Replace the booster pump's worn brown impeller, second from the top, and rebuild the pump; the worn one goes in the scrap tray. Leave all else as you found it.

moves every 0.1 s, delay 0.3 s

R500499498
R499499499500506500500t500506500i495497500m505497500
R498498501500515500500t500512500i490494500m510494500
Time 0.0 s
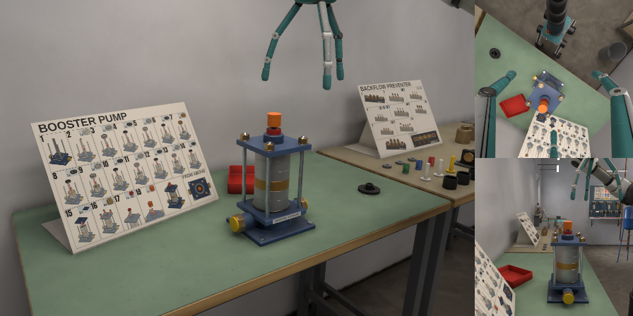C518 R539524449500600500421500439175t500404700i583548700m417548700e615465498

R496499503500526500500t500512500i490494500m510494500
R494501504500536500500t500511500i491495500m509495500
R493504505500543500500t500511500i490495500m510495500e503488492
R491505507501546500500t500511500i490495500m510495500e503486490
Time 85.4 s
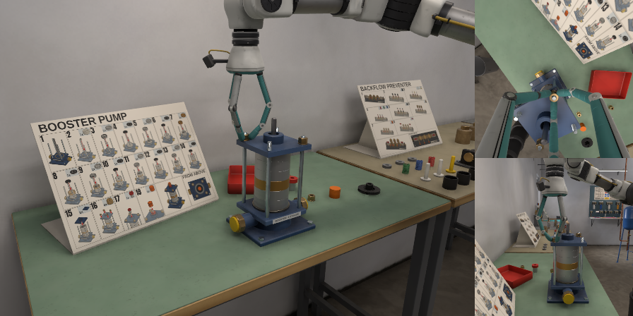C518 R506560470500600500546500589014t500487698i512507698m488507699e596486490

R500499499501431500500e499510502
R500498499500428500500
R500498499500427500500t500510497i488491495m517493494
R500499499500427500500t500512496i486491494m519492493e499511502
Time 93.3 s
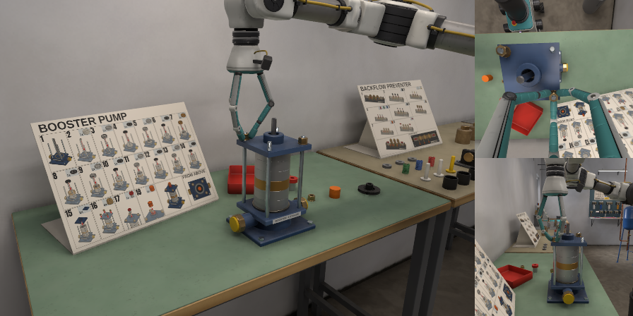C518 R506559470500600500401500487014t500487698i511506699m488507699e595496493

R500498498500427500500e498507499
R500497498500427500500
R500497498500427500500e500503499
R500498498500427500500
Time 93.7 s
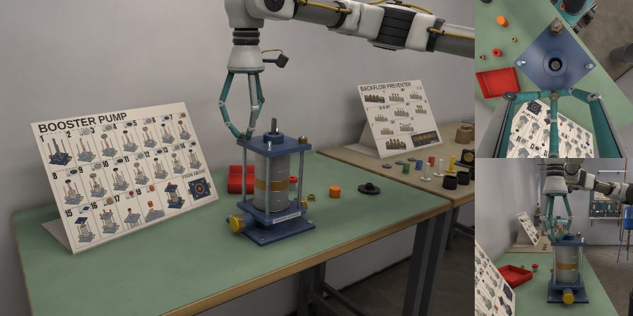C518 R506559470500600500444500417014t500487698i512506699m489507699e594498494

R500498498500427500500
R500498498500427501500e499503500
R500497498500427501500
R500497498500427501500
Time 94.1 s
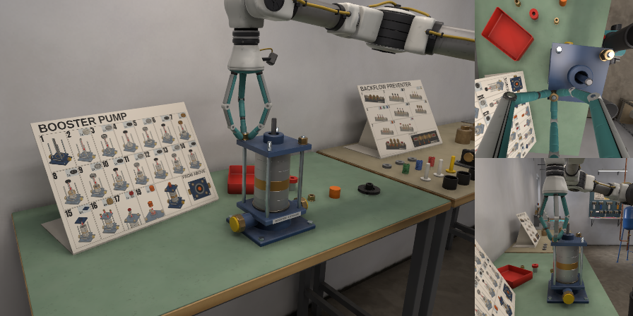C518 R506559470500600500525500403014t500487698i512506699m489507699e594500494

R500498498500427500500
R500498498500433500500t500511496i484491493m516492493e498503498
R500498498500463500500t500504499i494497498m505497498
R501498498500499500500t500499500i501500500m499500500
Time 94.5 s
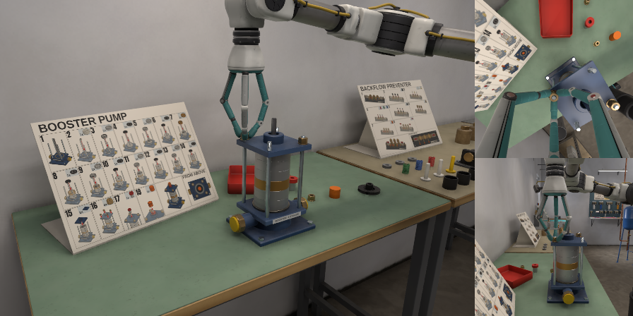C518 R506559470500600500589500455014t500487698i511506699m489507699e594501494

R501498498500535500500t500498500i501500500m499500500
R501498498500556500500t500498500i501501500m499501500e499496499
R500499499500567500500t500498500i501501500m498501500
R500499499500570500500t500498500i501502500m498501500
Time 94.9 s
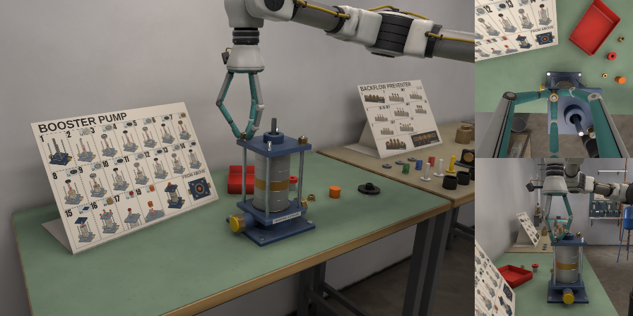C518 R506559470500600500600500504016t500486699i513507700m488508699e594502494

R500499499500571500500t500498500m498501500e500495499
R501499499500571499500t500499500i500501499m499500500
R501499499500571499500i502501499m498500500
R501499498500571499500t500499501i502501500
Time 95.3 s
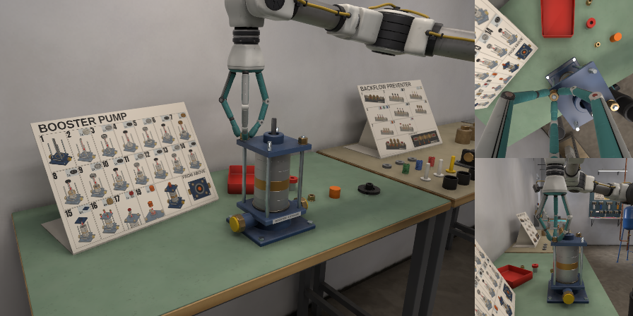C518 R506559470500600500579500439022t500483699i516508700m486509699e594501494

R500499498500572500500m499501500e500496499
R500499499501572500500m499501500
R500499499501572500500t500499500
R500499499500571500500e500493498
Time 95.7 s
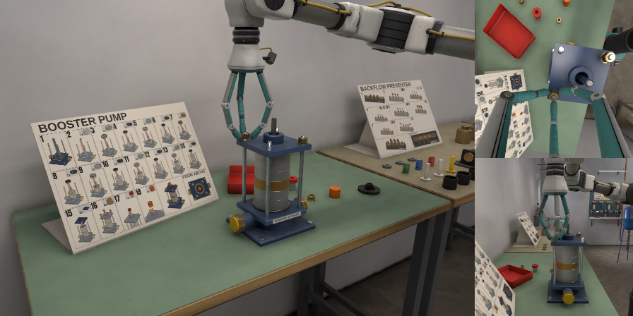C518 R506559470500600500509500400025t500482699i517509699m484509699e594499494

R501499499500571500500
R501499499500571500500
R501499499500572500500e500494498
R500499499500572500500
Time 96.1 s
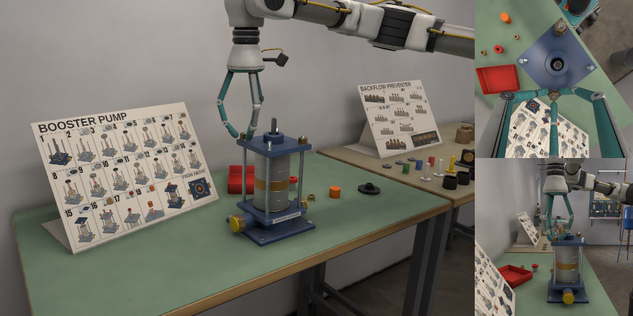C518 R506559470500600500432500427027t500480699i517510700m483510699e594497493

R500499498500572500500
R501499499500571500500e501493498
R501499499500571500500
R501499499500571500500e502488497
